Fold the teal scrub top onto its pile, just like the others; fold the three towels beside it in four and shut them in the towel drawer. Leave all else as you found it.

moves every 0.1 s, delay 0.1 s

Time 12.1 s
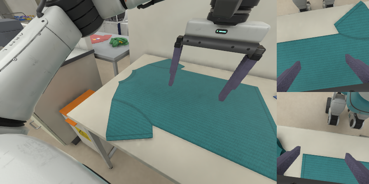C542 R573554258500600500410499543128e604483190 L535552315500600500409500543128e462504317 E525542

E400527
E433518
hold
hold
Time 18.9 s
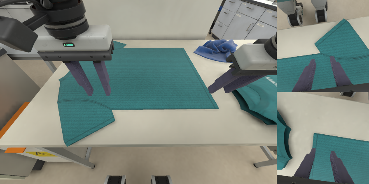C548 R566569312500595531400500498042e630523254 L466563300501600507400501499041e392509282 E500549

R502513503502500500500 L466519473e466511474
R501513502 L471518477500500501500
R501512501501500500500 L476517481500500500500
R500511501 L482516486501500500500
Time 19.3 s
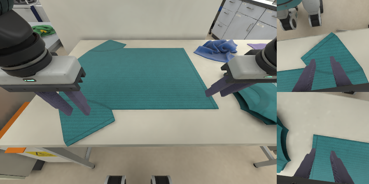C548 R567574313500594533400500498042e631525253 L454571290500600508400500499041e382513274 E500549

R500510501501500500500 L489514491
R500510501 L495513496
R500510500 L499513499
R500510500 L500514499
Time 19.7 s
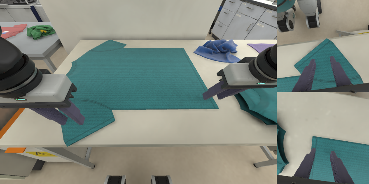C548 R566580313500594534400500498042e631527252 L450578287500600509400500499041e376519269 E500549

R500510500 L500514500
R500510500 L500513500
R500509500 L500512500
R500508500 L500511500
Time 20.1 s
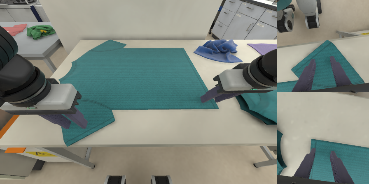C548 R567584313500594534400500498042e631528252 L449583287500600509400500499041e375521269 E500549

R500507500 L500509500
R500505500 L500507500
R500503500 L500504500
L500502500
